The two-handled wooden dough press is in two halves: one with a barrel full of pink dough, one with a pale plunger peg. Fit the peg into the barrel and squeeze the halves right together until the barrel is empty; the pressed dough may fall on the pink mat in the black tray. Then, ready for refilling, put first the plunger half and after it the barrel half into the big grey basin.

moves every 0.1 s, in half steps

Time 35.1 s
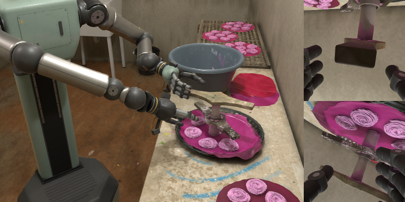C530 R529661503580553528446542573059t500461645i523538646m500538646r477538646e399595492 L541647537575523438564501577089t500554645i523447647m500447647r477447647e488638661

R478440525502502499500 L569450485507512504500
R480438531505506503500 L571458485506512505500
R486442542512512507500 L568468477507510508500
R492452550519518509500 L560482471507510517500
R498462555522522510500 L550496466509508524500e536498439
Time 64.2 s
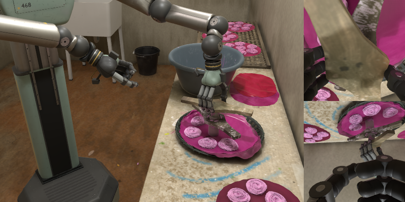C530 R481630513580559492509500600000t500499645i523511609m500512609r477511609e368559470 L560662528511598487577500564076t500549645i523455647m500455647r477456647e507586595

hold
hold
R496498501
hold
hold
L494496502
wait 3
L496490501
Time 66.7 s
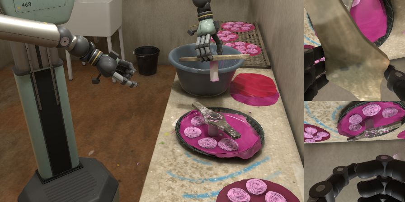C530 R481630513580559492509500600000t500499645i523511609m500512609r477511609e368559470 L561624564520589459570516570076t500549645i523455647m500455647r477456647e509555653

L502482616482492503500
L504492618483492505500
L504498622485490507500e439448569
L504498622485490507500
L504498622485492507500
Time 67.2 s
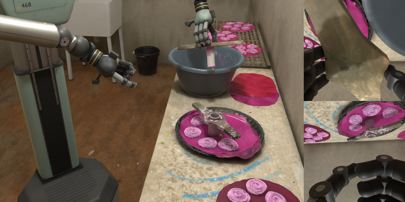C530 R481630513580559492509500600000t500499645i523511609m500512609r477511609e368559470 L562623597520583448563530572076t500549645i523455647m500455647r477456647e491537676

L503500618487492506500
L501506615490492507500
L501516600492492507500
L501534579500494506500
L501552558506496506500
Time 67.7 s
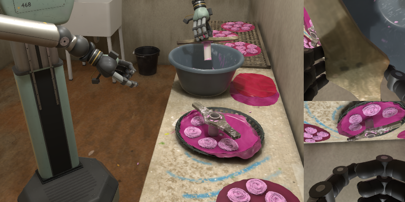C530 R481630513581559492509500600000t500499645i523511609m500512609r477511609e368559470 L563629624518581444556538574076t500549645i523455647m500455647r477456647e482533683

L500570542512498507500
L500580527518498505500
L497586524521498506500
L496584522521498506500
L498572521518500505500
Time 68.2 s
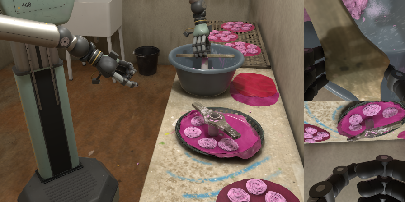C530 R481630513580559492509500600000t500499645i523511609m500512609r477511609e368559470 L563652632513590459552529580076t500549645i523455647m500455647r477456646e492539677

L497560518514500504500
L496544514509498503500
L497526509507498502500
L497510505
hold
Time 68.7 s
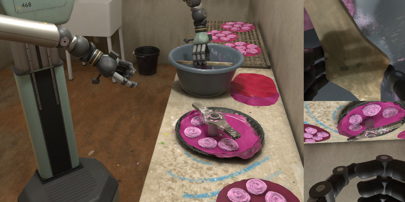C530 R481630513580559492509500600000t500499645i523511609m500512609r477511609e368559470 L563662635511593465551525582076t500549645i523455647m500455647r477456646e496544672

hold
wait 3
L499494498
hold
hold
hold
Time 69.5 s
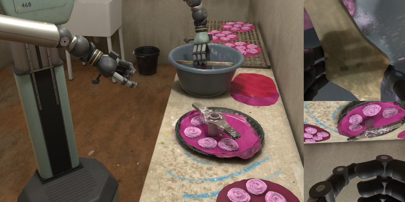C530 R481630513580559492509500600000t500499645i523511609m500512609r477511609e368559470 L564661634511593465551525582076t500549645i523455647m500455647r477456646e497544672

L498504501
L498512501
L500518500
L504524501
L502526501
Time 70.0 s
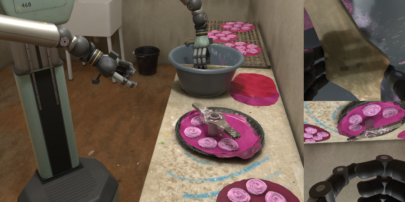C530 R481630513580559492509500600000t500499645i523511609m500512609r477511609e368559470 L565667634511593465551525582076t500549645i523455647m500455647r477456646e499547670

L501522502
L498520501
L498514501
L498508501
L496504499
